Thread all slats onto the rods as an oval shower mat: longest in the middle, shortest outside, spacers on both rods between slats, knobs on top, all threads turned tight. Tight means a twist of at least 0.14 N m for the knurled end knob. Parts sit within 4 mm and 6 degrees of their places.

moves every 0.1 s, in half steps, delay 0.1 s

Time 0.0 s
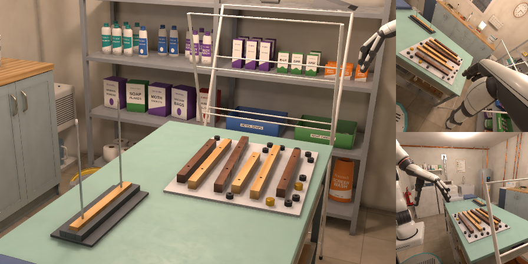C520 R652583625500600499407500536136t521485675i530648677m506649678r482650673l460647646e684543518

hold
R500496500
R500488500e500488500
R500474500e500474500
R499462498e500462500
R499454498e500458500
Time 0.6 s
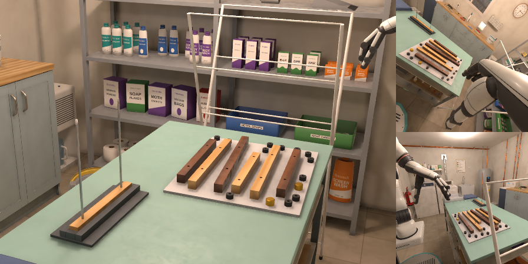C520 R652579625500600499407501536136t521485675i530648677m506649678r482650673l460647646e684540518

R500448500e501458502
R502454499e500460503
R500458500e500460500
R500460500e500460500
R500460500e500460500
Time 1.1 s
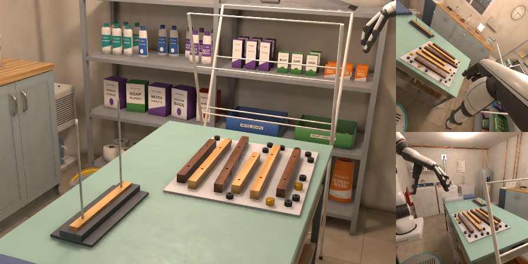C520 R652566625500600500407500536136t521485675i530648677m506649678r482650673l460647646e684529518

R500460500e500460500
R499458498e500460500
R499462498e499460498
R500460500e500458500
R500458500e500458500
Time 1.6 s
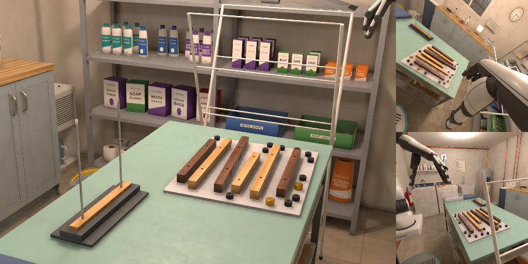C520 R652555625500600499407501536136t521485675i530648677m506649678r482650673l460647646e685517518

R500456500e500458500
R499460498e500460500
R499462498e499460498
R500466500e500460497
R502474499e500462497
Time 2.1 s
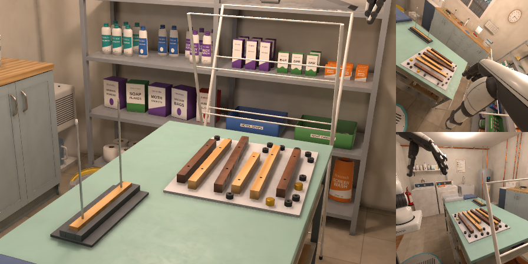C520 R652544625500600499407501536136t521485675i530648677m506649678r482650673l460647646e685506518

R502484499e500476497
hold
hold
hold
hold
hold
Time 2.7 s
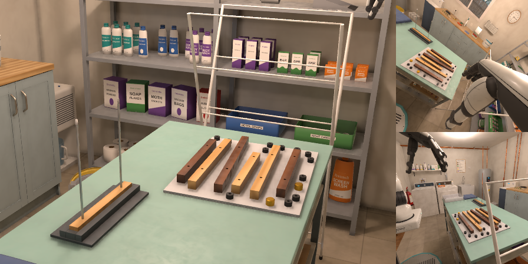C520 R653541625500600499407501536136t521485675i530648677m506649678r482650673l460647646e684501518

B501502500
B506509500
B512519500
B518529500
B523538500
B527545500
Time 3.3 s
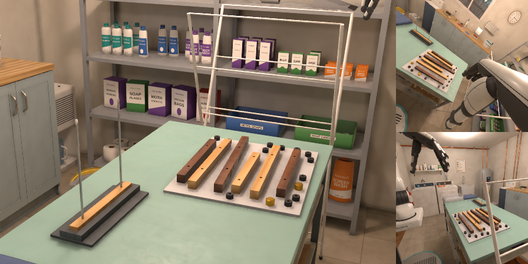C520 R646541620500600499407500536136t521484675i530648677m506649678r482650673l460647646e677501512

B531550500
B533553500
B533553500
B533554500
B532552501
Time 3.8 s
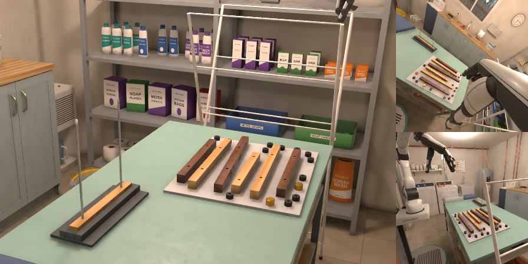C520 R620541600500600499407501536136t521484675i530648677m506649678r482650673l460647646e652501493

B529547501
B525541500
B520533500
B515524500
B509515500
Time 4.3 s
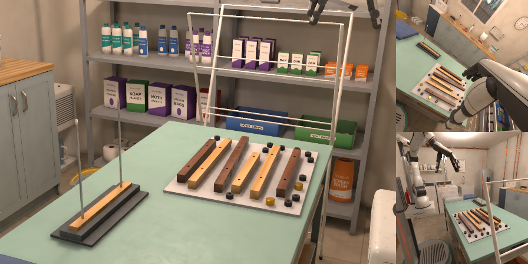C520 R597541582501600500407501536136t521484675i530648677m506649678r482650673l460647646e629501475

R502500503
hold
hold
hold
hold
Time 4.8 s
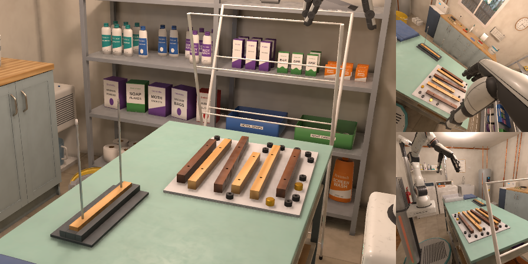C520 R594541580500600499407501536136t521484675i530648677m506649678r482650673l460647646e626501473

hold
Ri498500500m500486500r500495501
Ri495500500m500451489r500467498l502482507
Ri493500499m502423457r502420471l506440504
Ri494500499m503435437r503419436l510414471
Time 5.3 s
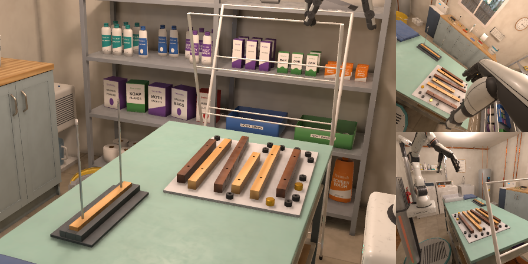C520 R594541580500600499407501536131t521485675i527648677m506626676r482637674l461642649e626501473

Rm503469450r502453429l507436435
Rr501489455l503474442
Rm500498491r501500485l500500474
Rm500500493r501501496l501500495
R500502500t500501500i500493502l501501495
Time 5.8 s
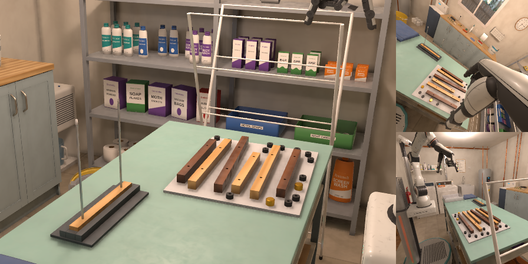C520 R594541580500600500407501536099t521484675i522648676m508562611r485557596l469555589e626501473

R497516510498504501500t500507501i500486502
R495536524497510502500t500512501i500483501r500500499
R494560538496516505500t500515501i500487500
R492576546498522507500t500513500i500488500
R492586552498524507500t500512500i500487500
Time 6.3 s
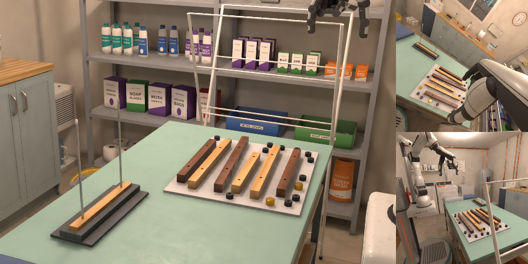C520 R593549584498600497409500542077t522497677i522629678m508562606r486558594l470556585e626501475

R491586554498524507500t500513500i500487500
R491588554498526507500t500512500i500488492
R490588553499526506500t500511500i501488485
R490588553500524507500t500509496i502488481
R490588553500524507500t500510489i502490487
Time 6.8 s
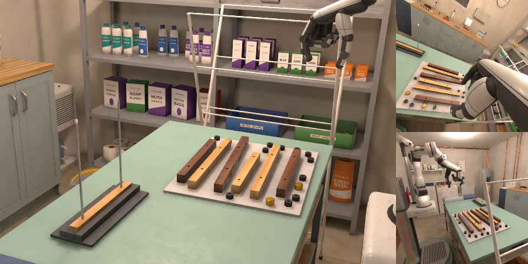C520 R590573599492599493422498562046t522517677i522607669m508562606r486557594l470556584e626500484

R493588553499526506500t501510481i501490494
R492586552499526506500t500506486i500498499
R492586552500526507500t501507490i500496500
R492586552500526507500t501510496
R492586552499524506500t500500502i501497499m500500499r500500499
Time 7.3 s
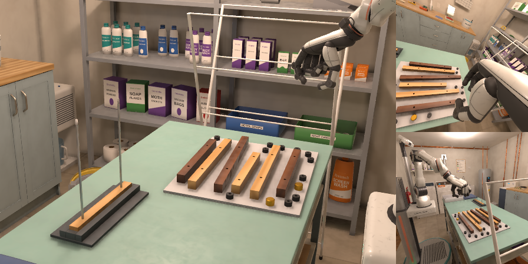C520 R587598614484598491438497578026t523531657i524596657m508562605r486557594l470556584e625502499

R490588553499526506500t500496500i500499500m501500500r500499500
R490586553500526507500t501499498i500499500m500500501
R492588552500526507500t501503497m500500501
R492586552499526506500t501505499
R490584550499526506500t500503499i500499499
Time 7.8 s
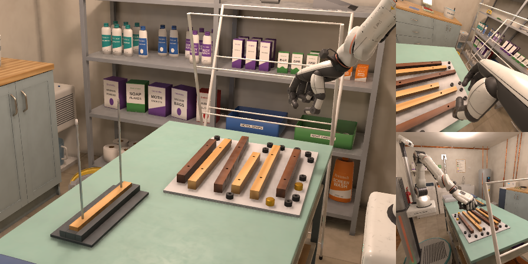C520 R585622629476597492458498591021t524535655i524593657m509562605r486557594l470556584e624508518

R489586551499526506500t500505499i500496499m500500498r500501498l500500499
R490586553499526506500t500503500i500499500m500501500r500501500l501500500
R492584552499524506500t500502500i500498500m500501500
R492578549500524507500i500502500m500500501l500500501
R492562539501520504500i500501500m500500501
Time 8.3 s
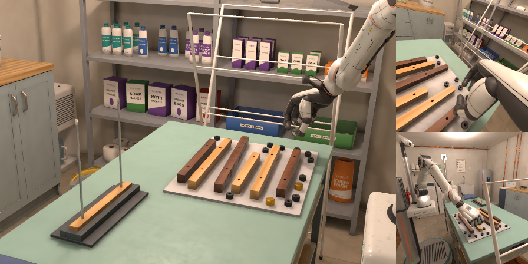C520 R582646643469595493479500598015t524540654i524592656m509562605r486557593l470556584e620520537

R493544528501514502500
R498520517503510500500
R499502506
hold
R500496500
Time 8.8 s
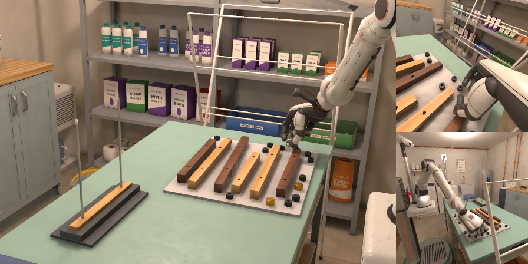C520 R581657650466594496491501600015t524540654i524593656m509562605r486558594l470556585e618527545

R500498500501500502500
hold
hold
hold
hold
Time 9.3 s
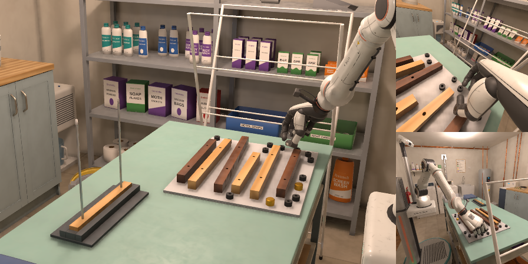C520 R580657650466594497491500600015t524540654i524593656m509562605r486558594l470556585e618527545

hold
hold
hold
R500496497
hold
R500496497
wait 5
R495504514
R488512527
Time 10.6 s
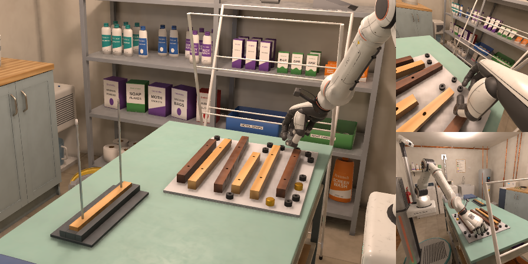C520 R580657650466594497491500600015t524540654i524593656m509562605r486558594l470556585e618527545

R488522527
R492528516
R496528508
R498524501
R502514499
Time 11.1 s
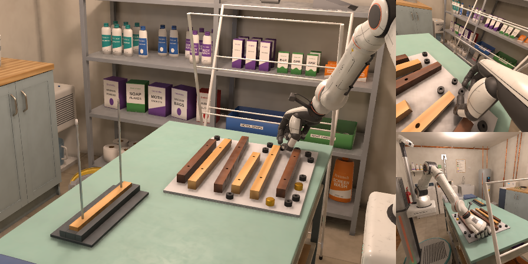C520 R578664656466594496491501600015t524540654i524593656m509562605r486558594l470556585e617534551

hold
hold
hold
Rt500505500i500495500
hold
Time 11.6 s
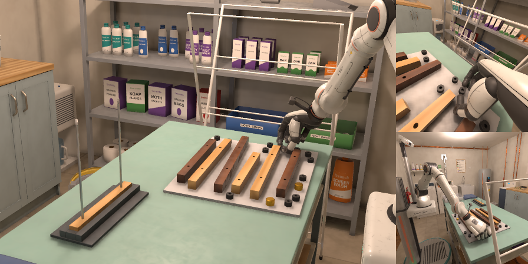C520 R578666656466594497491500600015t524540654i525593656m509562605r486558594l470556585e617535551

Ri500495500
Rt500502500i500495500
Ri501495500
Rt500502500i501495500
Rt500498500i500499499
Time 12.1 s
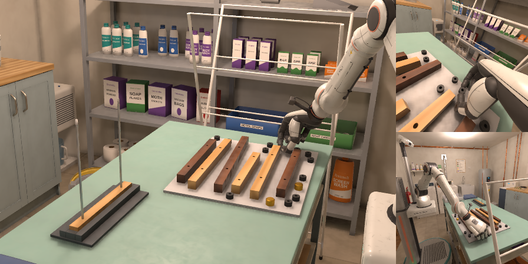C520 R578666656466594497491500600006t524546654i525586657m509562605r486558594l470556585e617535551

Rt500501499i500498498m500500499r500500499l501500499
R499498498t501505498i501495497m500499495r500500496l501500496
Rt501507497i501494497
Ri501495498m500500495r499500496l501501496
Rt501507498i501494498m500500495r499500496l501501496
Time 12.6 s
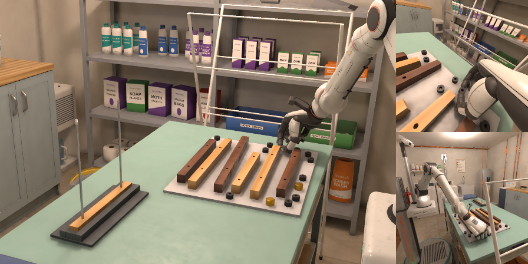C520 R578666656466594497491500600004t525546654i526584656m509561601r486557590l470556582e617535551

Rr500500496
Ri501493498m500500496r500501496l500501497
Rm500500496r500501496l500501497
R500486497
R500462497m500501496r500501496l500501497
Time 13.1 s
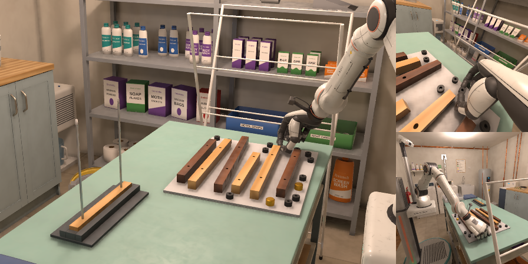C520 R578666656466594497491500600004t525547654i526584657m509562594r486558584l470558576e617535551

R494438492500498500500
R479424483500494500500
R460430470499490498500m500502498r499502499l500501499
R435440454499484498500
R421452442500480500500
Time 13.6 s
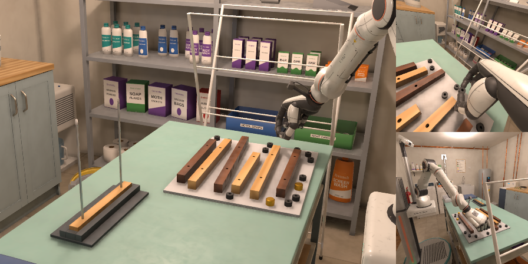C520 R574650653466594496487500599005t525547654i526584657m509563590r486559580l469559573e616527544

R417458440500478500500
R414458440498478501500
R414458440498478501500
R415458439498478501500
R415456439498478501500
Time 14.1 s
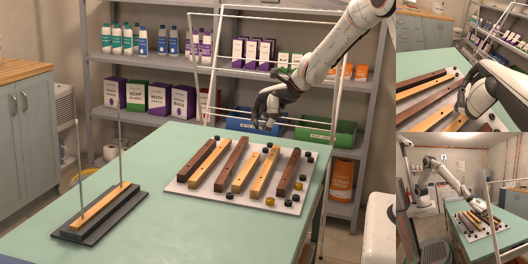C520 R551639637468594490469499595005t525547654i526584657m509564589r486560580l469560573e610519534

R417456440498478501500
R417458440498478501500
R415458442498478501500
R415458442498478501500
R417456440498478501500
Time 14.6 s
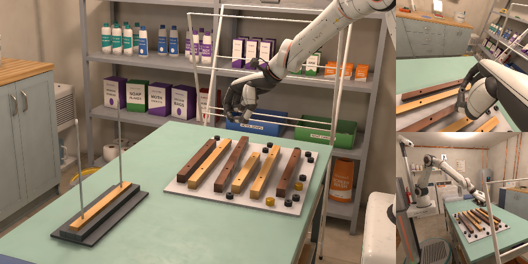C520 R528627621471594484450500587005t525547654i526584657m509564589r486560580l469560573e605515525

R418456442498480501500
R415456442498480501500
R414456440498478501500
R417458440500478503500
R417456440500478503500
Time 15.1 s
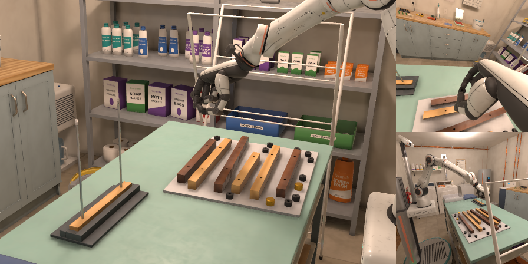C520 R504616605475594478434501575005t525547654i526584657m509564589r486560580l469560573e599514520

R417456440498480501500
R417456440498480501500
R417458440500480503500
R419458441500480503500
R419458441500480503500
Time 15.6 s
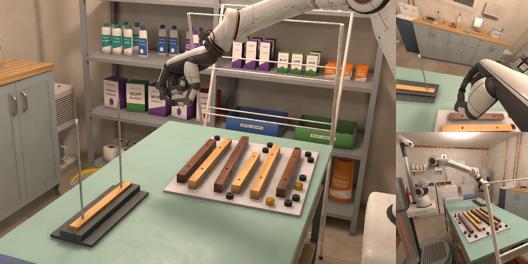C520 R481605589480594473420500561005t525547654i526584657m509564589r486560580l469560573e591516518

R417456440500478503500
R418458442498478501500
R419458444498480501500
R427462447500484503500
R448472462500488503500
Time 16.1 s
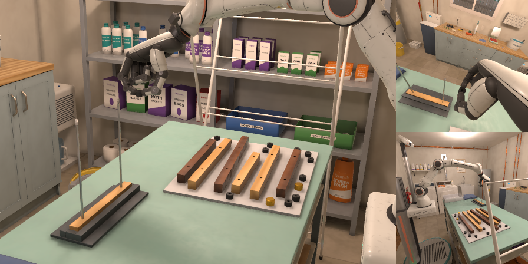C520 R458594573487594470410501543005t525547654i526584657m509564589r486560580l469560573e579523518

R469480476500492503500
R487490490
hold
hold
R503498500498500501500
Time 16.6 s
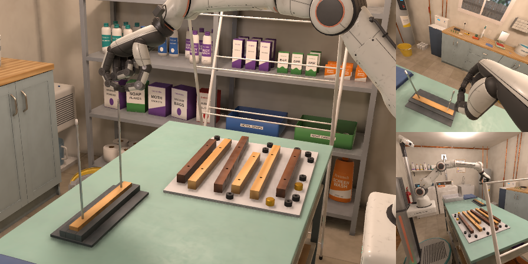C520 R450590567488594469407500537005t525547654i526584657m509564589r486560580l469560573e574527518

hold
hold
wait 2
R504496499
hold
R503498500
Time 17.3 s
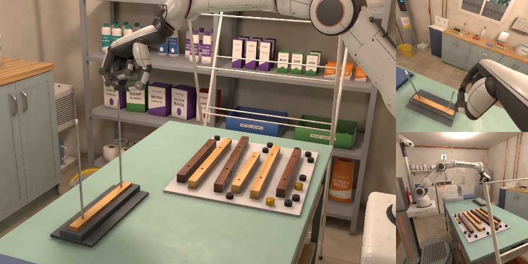C520 R450590567488594468407500537005t525547654i526584657m509564589r486560580l469560573e574527519

hold
hold
hold
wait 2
R495502484
R490508470
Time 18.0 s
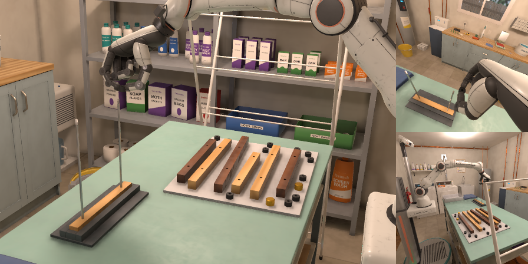C520 R450590567488594468407500537005t525547654i526584657m509564589r486560580l469560573e574527519

R490514470
R494518482
R498518491
R501514494
R503508498
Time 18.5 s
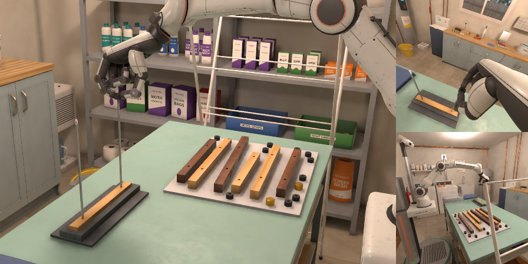C520 R447594562488594468407500537005t525547654i526584657m509564589r486560580l469560573e574527516

hold
hold
hold
R502518499
R502542499
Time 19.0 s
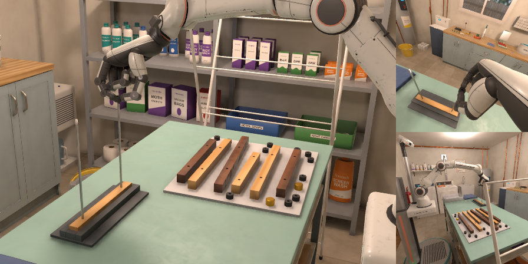C520 R447595562487594468407500537005t525547654i526584657m509564589r486560580l469560573e574526516

R502568499
R502586499
R503596500
R503600500
R503602500
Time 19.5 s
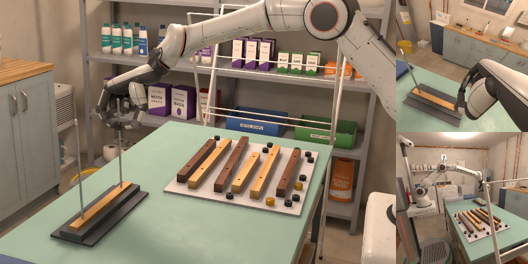C520 R447618562488594468407501537005t525547654i526584657m509564589r486560580l469560573e571530518

R502602499
R503604500
R503600500
R503594500
R502588499
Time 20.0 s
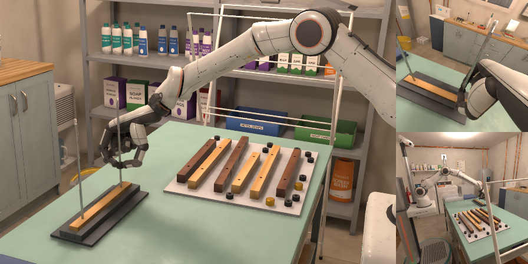C520 R448646562488594468407501537005t525547654i526583657m509564589r486560580l469560573e565539522

R502566499
R502542499
R501516502
R503504500
hold
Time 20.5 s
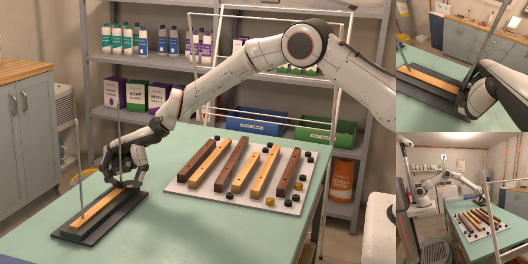C520 R447659562487594468407500537005t525547654i526583656m509564589r486560580l469560573e561546525

hold
Rt500503499i500497498
Rt500501500i500499500
Rt500499500i500501500
Rt500498500i500502500
Rt500498500i500503500
R504500502t500497500i500503500
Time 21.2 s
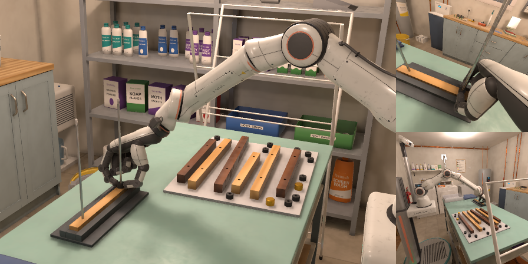C520 R447659562487594468407500537007t525545653i526584656m509564589r486560580l469560573e561546525

R508484514t499491501i499511501m500498506r500499502l501498503
R516468531t498490502m500497510r500497509l500498504
R533462550500502500500t499495501i499506500m500497511r500498508l501497508
R551468567500504500500t499501500i499501500m500500509r500499504l501499505
R568480566498506501500t500503500m500501506r500500503l500500504
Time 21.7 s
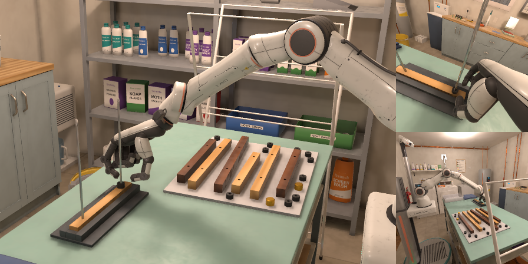C520 R451654568487594469408500538021t524536655i525595656m509561599r486557587l469557578e564544527

R583492565500510500500r500500503l500500502
R589498560500510500500m500500502r500500503l500500502
R589500560499510498500r500500503l501500502
R589500560499510498500r500500503l501500502
R587498562502510499500
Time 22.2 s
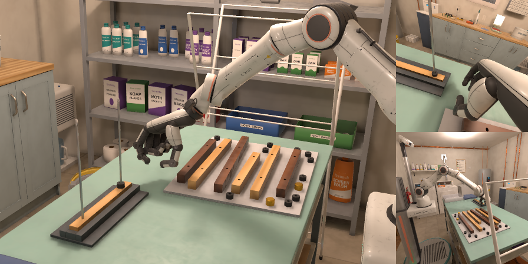C520 R473652586484594470411499546018t524539655i524595656m509562605r486557592l469556583e575537533

R590500562500510497500l501499501
R589498560499510498500
R589500560499510498500
R589498560502510499500
R590498562502510499500
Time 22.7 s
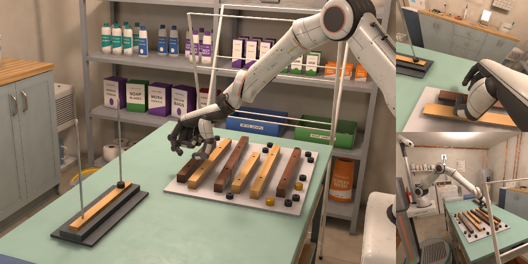C520 R496652603481594471416499555018t524539655i524595656m509562605r486557594l470556585e587533538

R589498560499510498500
R586500560499510498500
R589500560500512497500
R587500557500510497500
R588500559500510500500
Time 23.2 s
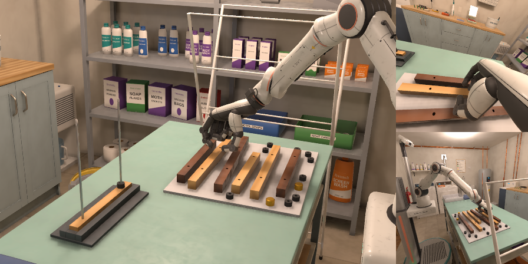C520 R521652621478594473423500563018t524539655i524595656m509562605r486557594l470555585e598533544

R590502562500512500500
R589502560502512499500
R585504558502510499500
R588506559502510499500
R587504557500510500500
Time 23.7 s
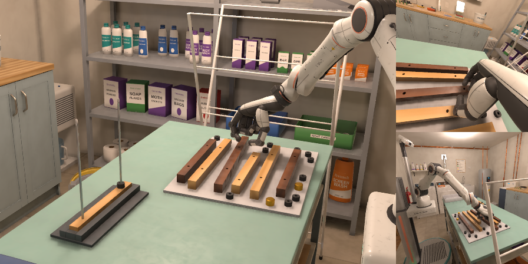C520 R545653638475594476430500571018t524539655i524595656m509562605r486557594l470555585e608536551

R588504559500512500500
R586506560502512499500
R578508553502510499500
R563506543502508499500
R543502527502506499500
